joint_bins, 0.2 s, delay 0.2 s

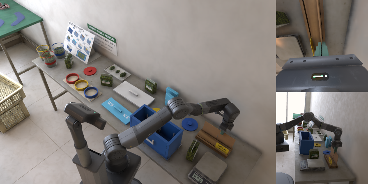R joints 44 70 28 0 82 -117, 546 -560 934, 0 0 -100, 96 -29 0, 2. Torso joints 481. Base. Camera -535 -455 2261, 63 31 -71, 44 -90 0

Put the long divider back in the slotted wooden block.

128 130 129 128 125 128 0 128 128 128 128
